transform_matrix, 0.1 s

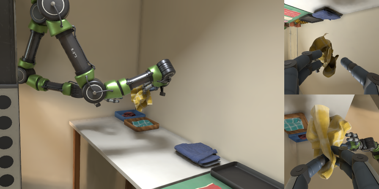R 564 -115 1123, -31 77 -56, -95 -26 17, 0, tips 0 -8 146, 12 4 147, -12 4 147. L 459 21 1052, 77 -62 -14, 63 78 0, 36, tips 0 27 145, 12 -27 147, -12 -27 147. Base. Camera -37 -1337 1376, 42 89 -20, 91 -42 6
right matrix: 0.018 -0.950 -0.311 0.564 -0.588 -0.261 0.766 -0.115 -0.809 0.169 -0.563 1.123; gripper: 0.000; thumb: 0.000 -0.008 0.146; index: 0.012 0.004 0.147; middle: -0.012 0.004 0.147
left matrix: -0.109 0.631 0.768 0.459 0.095 0.776 -0.624 0.021 -0.989 0.004 -0.144 1.052; gripper: 0.036; thumb: 0.000 0.027 0.145; index: 0.012 -0.027 0.147; middle: -0.012 -0.027 0.147
base: 0.000 0.000 0.000

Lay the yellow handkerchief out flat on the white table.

right matrix: 0.017 -0.951 -0.310 0.564 -0.588 -0.260 0.766 -0.115 -0.808 0.169 -0.564 1.123; thumb: 0.000 0.017 0.132; index: 0.012 -0.015 0.137; middle: -0.012 -0.015 0.137
left matrix: -0.110 0.631 0.768 0.470 0.096 0.776 -0.624 0.011 -0.989 0.005 -0.146 1.051; gripper: 0.038; thumb: 0.000 0.028 0.146
